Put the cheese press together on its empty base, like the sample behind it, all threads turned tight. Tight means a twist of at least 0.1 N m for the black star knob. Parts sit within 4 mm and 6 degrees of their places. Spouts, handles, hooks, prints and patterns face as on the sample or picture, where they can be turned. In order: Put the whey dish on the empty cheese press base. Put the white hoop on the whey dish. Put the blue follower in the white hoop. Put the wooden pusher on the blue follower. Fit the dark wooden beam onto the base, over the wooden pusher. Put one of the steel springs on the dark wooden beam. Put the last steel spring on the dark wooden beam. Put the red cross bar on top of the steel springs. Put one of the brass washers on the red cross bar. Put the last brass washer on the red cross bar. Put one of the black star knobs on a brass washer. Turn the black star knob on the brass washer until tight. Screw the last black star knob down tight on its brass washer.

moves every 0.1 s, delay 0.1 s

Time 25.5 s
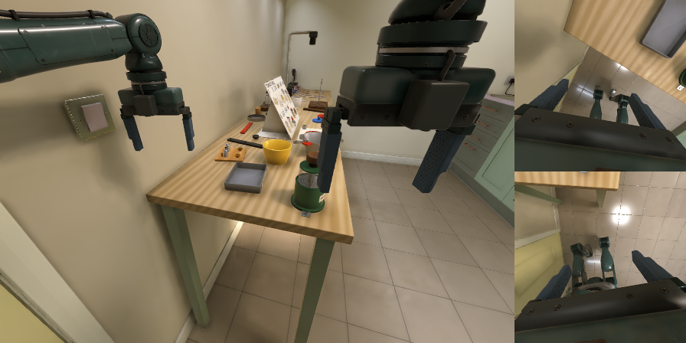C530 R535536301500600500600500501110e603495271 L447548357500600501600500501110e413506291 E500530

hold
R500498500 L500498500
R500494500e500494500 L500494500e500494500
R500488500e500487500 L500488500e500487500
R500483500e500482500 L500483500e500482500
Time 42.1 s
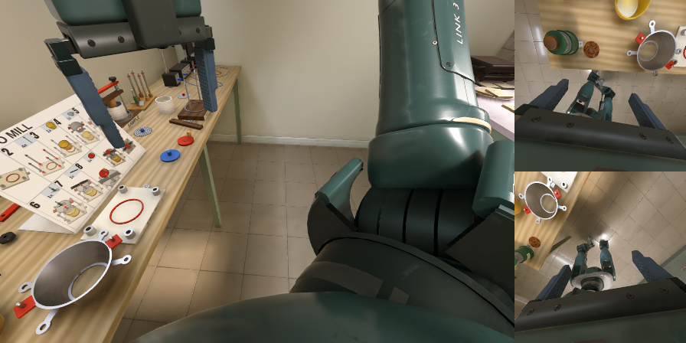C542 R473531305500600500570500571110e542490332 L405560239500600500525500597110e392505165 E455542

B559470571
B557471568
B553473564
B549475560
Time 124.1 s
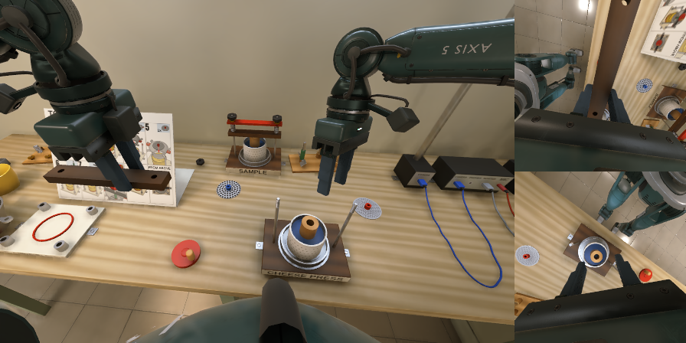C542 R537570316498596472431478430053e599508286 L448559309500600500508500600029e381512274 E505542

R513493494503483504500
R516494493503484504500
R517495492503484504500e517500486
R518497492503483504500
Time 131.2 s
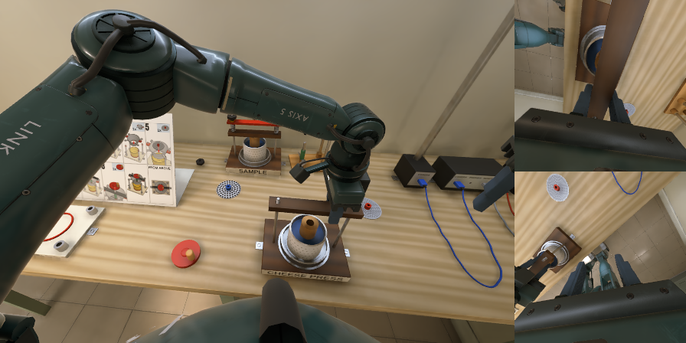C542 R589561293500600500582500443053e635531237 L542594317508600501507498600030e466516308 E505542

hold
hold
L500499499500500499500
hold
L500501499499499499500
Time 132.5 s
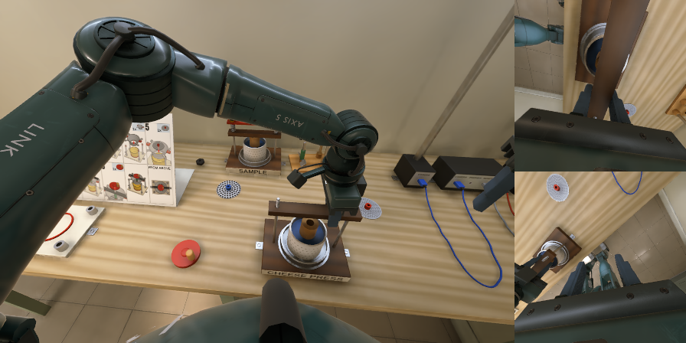C542 R589561293500600500582500443053e635531237 L542597317510599500507499600030e466519309 E505542

L500505500
L500505500
L500506500
L500506500
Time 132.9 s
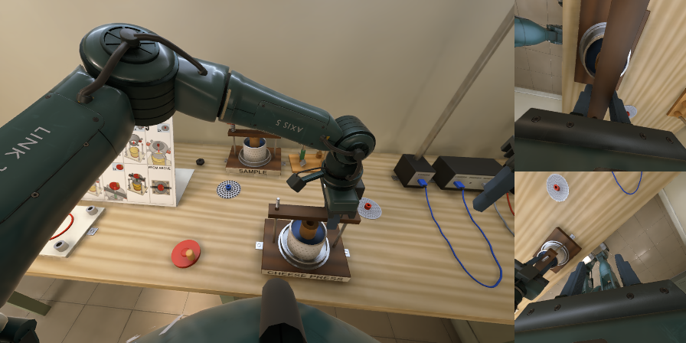C542 R589561293500600500582500443053e635531238 L542600317510599500507499600030e466520309 E505542

L500505500
L500505499
L500505499
L500506499
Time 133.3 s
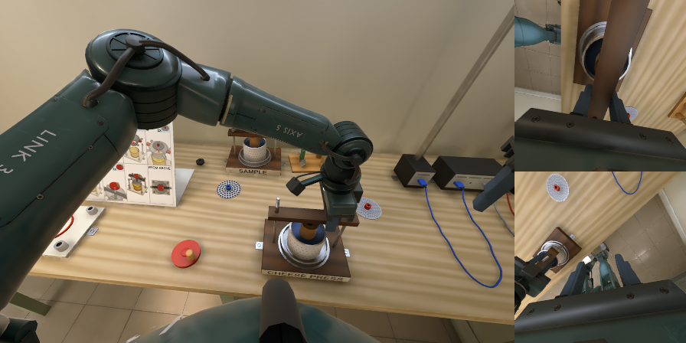C542 R589561293500600500582500443053e635531237 L542602317510599500507499600030e466521309 E505542

L500506500
L500505500
L500505500
L500505500
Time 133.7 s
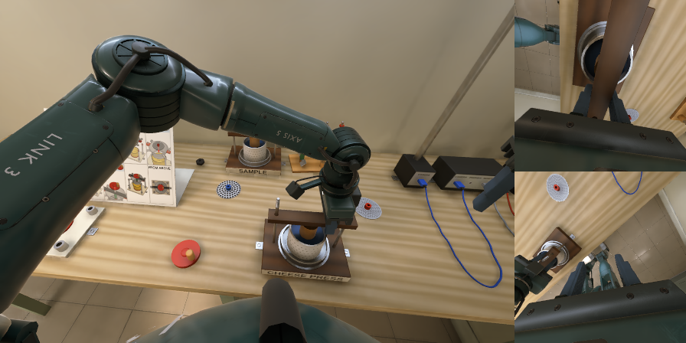C542 R589561293500600500582500443053e635531237 L542605317510599500508499600030e467523310 E505542

L500505500
L500504500
hold
hold
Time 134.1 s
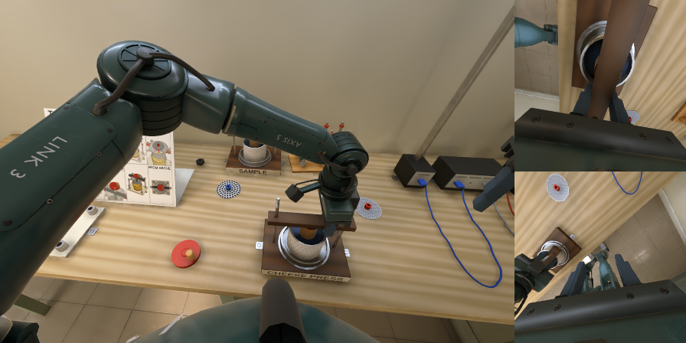C542 R589561293500600500582500443053e635531237 L542606317510599500507499600030e467523310 E505542

L500500500500500500514
hold
hold
hold
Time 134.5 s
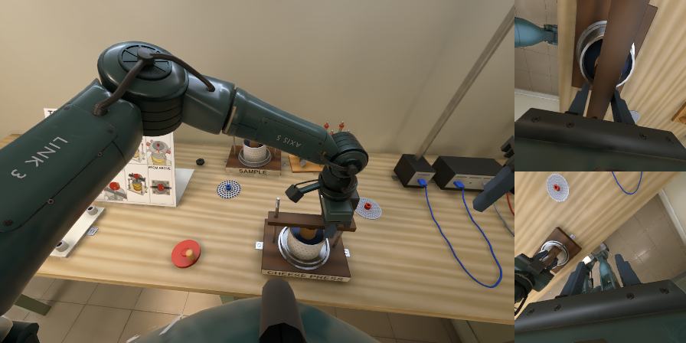C542 R589561293500600500582500443053e635531238 L542606317510599500508499600044e467523310 E505542

hold
hold
L500489500
L500479500
L500473500
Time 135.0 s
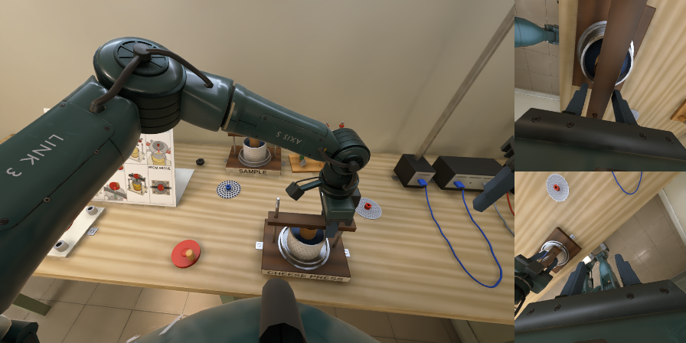C542 R589561293500600500582500443053e635531237 L542602317510599500507499600044e466521309 E505542

L499470500
L491468499500503500500
R499500500 L481468499501507501500
R491500503 L470468498501511501500e470477498
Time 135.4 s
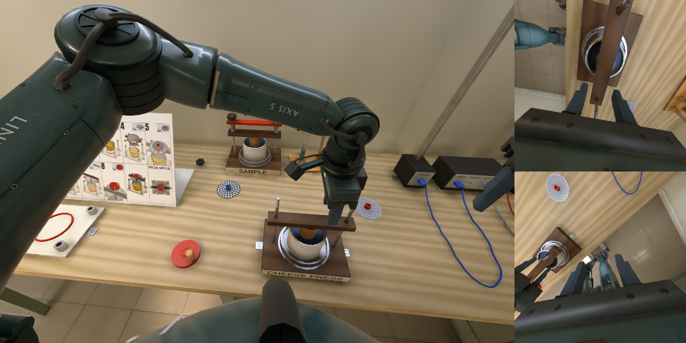C542 R589561293500600500582500443053e635531238 L538588317510600501513498599044e460514309 E505542

R481499505 L461469497501515502500
R471499508 L455473497501516502500
R464499510 L453478496501516502500
R463499511 L451483496500516502500
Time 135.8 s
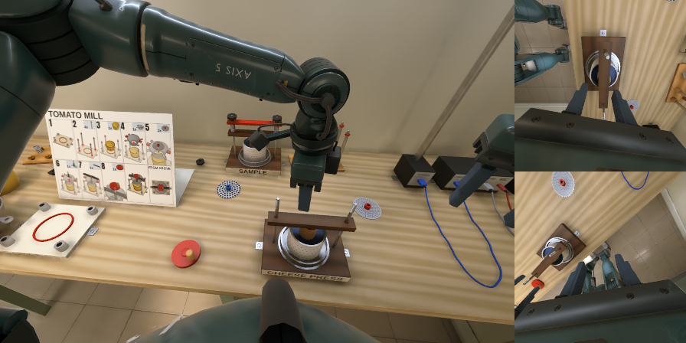C542 R578561296500600500583500444053e632525247 L519576315508600501535496594044e442506307 E505542

R466499510 L450486496500516502500
R474500508e488485522 L449488496500516502500
R483500505 L448489496501516502500e452499486
R492499502 L448490495501516502500e452501483
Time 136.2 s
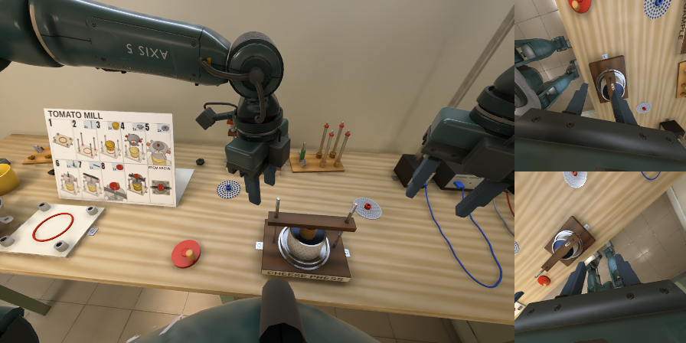C542 R566561299500600500582500443053e627519257 L497570313506600501557496582044e420505302 E505542

L449490495500515502500e453505481
R500500500 L449491496500515502500e455509479
L449491497500516502500e456510476
L448490496500516502500e458511472
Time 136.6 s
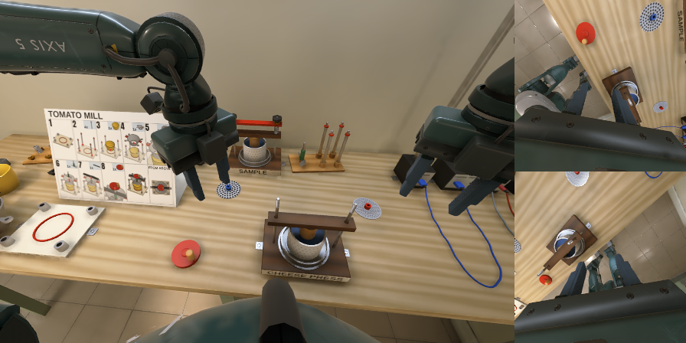C542 R565561300500600500582500443053e627519258 L474566311504600500575497566044e399509293 E505542

L449490496500515502500
L453491497500514502500
L459492497500513502500
L468494498499510502500
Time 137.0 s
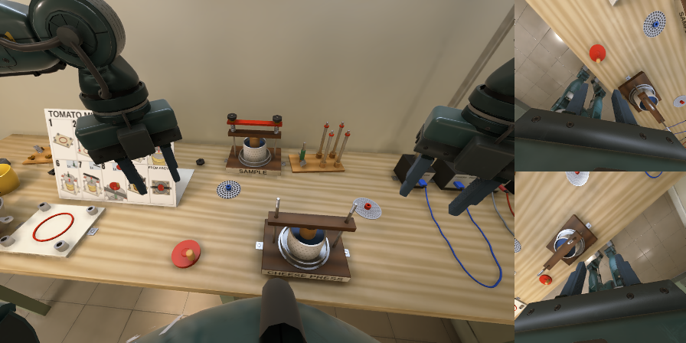C542 R565561300500600500582500443053e627519258 L454562309502600500587498549044e384515280 E505542

L478496499499506502500
L490498500500503501500
hold
L500500500
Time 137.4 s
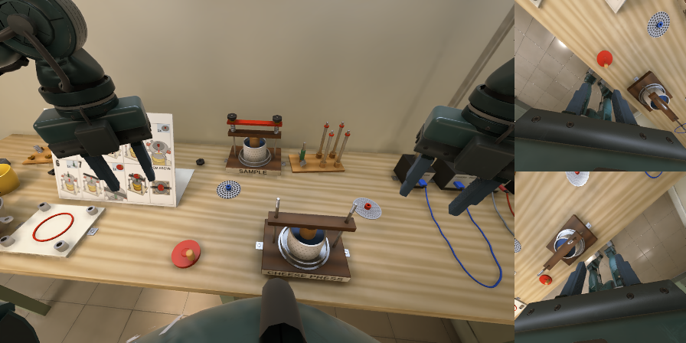C542 R565561300500600500582500443053e627519258 L448561309500600500590500543044e381518276 E505542

hold
B500500501
B498503508
B495509520
B492515535
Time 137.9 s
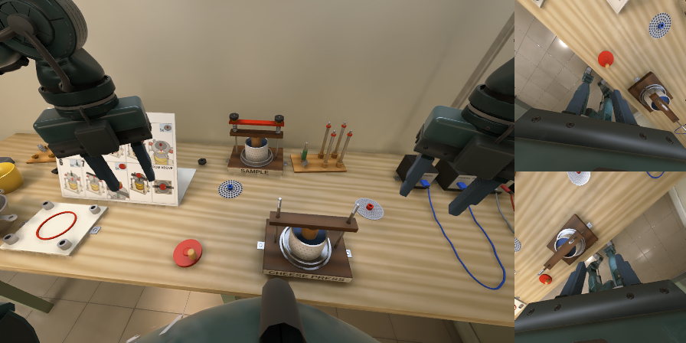C543 R565561300500600500583500444053e626519258 L448560309500600500590500543044e380517276 E505542

B490520548
B487524559
B485527566
B483529570
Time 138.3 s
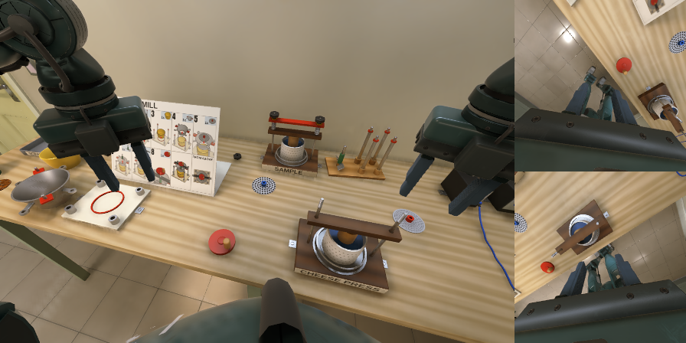C543 R565561300500600500583500444053e627519258 L448561309500600500590500543044e381517276 E505542

B483529571
B484528569
B485526565
B487522556
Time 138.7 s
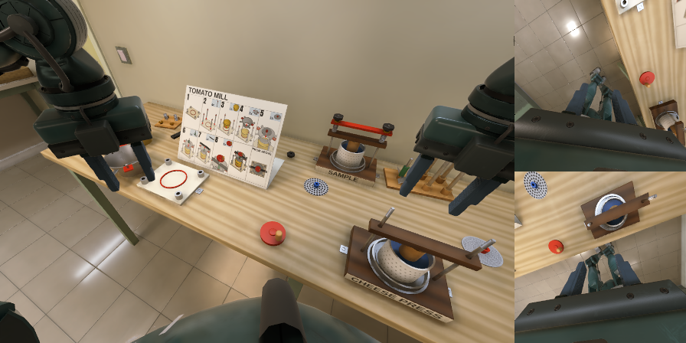C542 R565561300500600500582500443053e627519258 L448561309500600500590500543044e381518276 E505542

B490518545
B493513532
B496507518
hold
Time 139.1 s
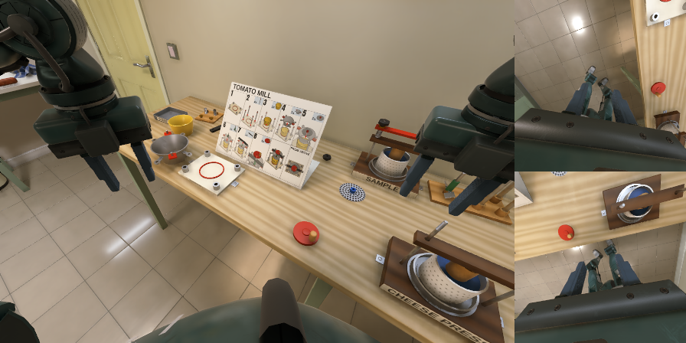C542 R565560300500600500582500443053e627519258 L448561309501600500590499543044e381518277 E505542

B502501499
B504503499
B505506500
B506509500
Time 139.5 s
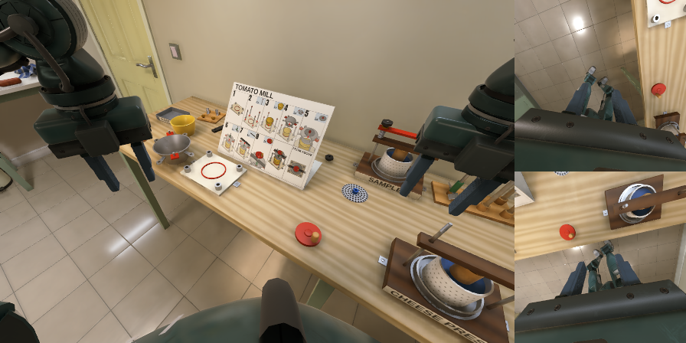C542 R565561300500600500582500443053e627519258 L448561309500600500590500543044e381517276 E505542

B508511500
B509512500
B511514500
B513516500
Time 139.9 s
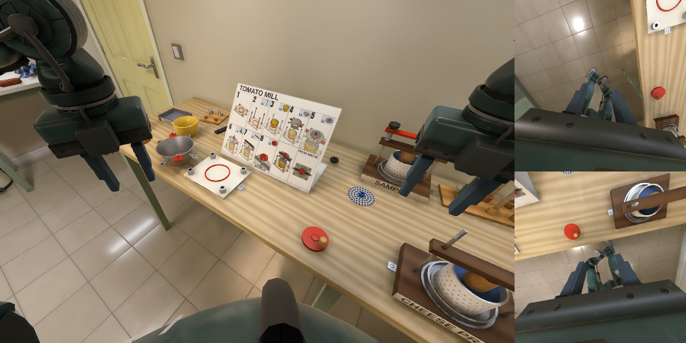C542 R565561300500600500582500443053e627519258 L448560309500600500590500543044e381517277 E505542

B515517500
B516519500
B517521500
B519523500
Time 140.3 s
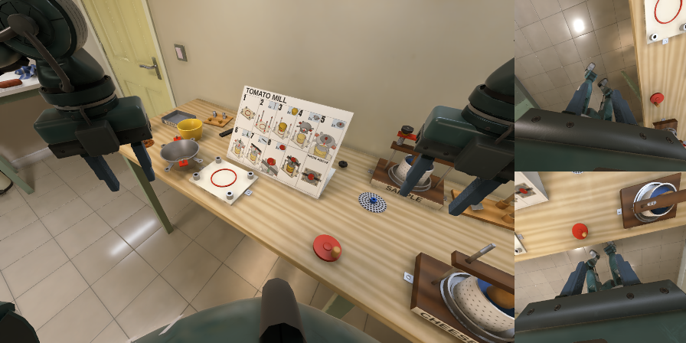C542 R565561300500600500583500443053e627519258 L448561309500600500590500543044e381517277 E505542

B520524500
B521526500
B523528500
B524529500
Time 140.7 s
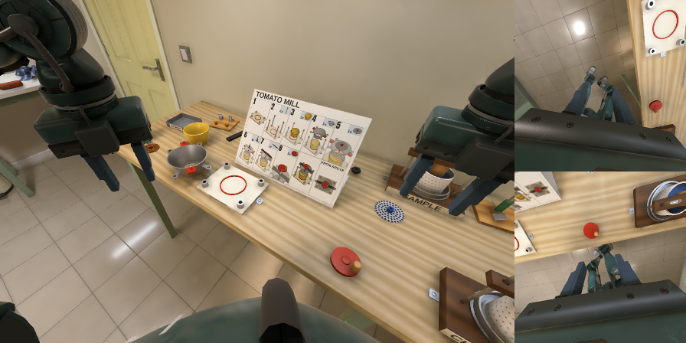C542 R565561300500600500583500443053e627519258 L448560309500600500590500543044e381517277 E505542

B525530500
B526531500
B527533500
B528534500
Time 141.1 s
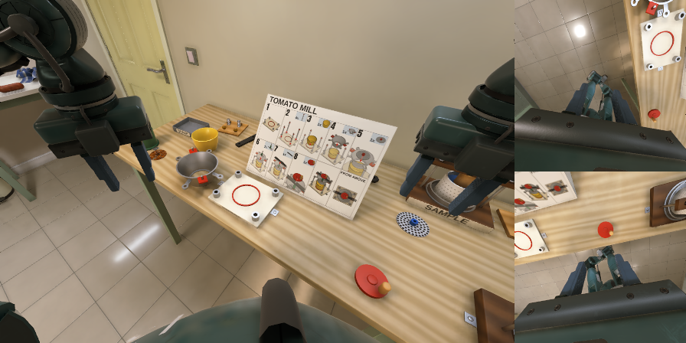C542 R565561300500600500583500443053e627519258 L448560309500600500590500543044e381517277 E505542

B529535500
B530536500
B530537500
B530538500
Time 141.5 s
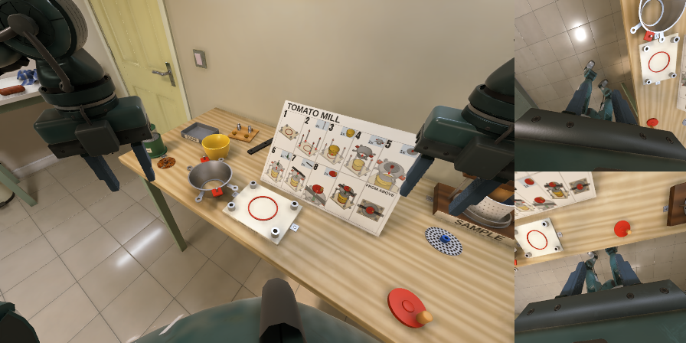C542 R565561300500600500583500443053e627519258 L448561309500600500590500543044e381517277 E505542

B531538500
B532538500
B533539500
B533540500
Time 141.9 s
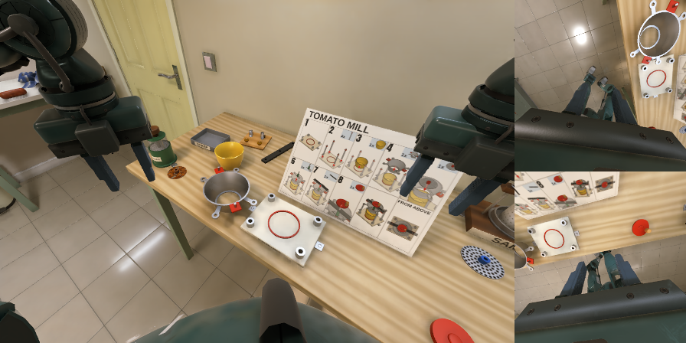C542 R565561300500600500582500443053e627519258 L448561309500600500590500543044e381517277 E505542

B533540500
B533540501
B532540501
B532540500
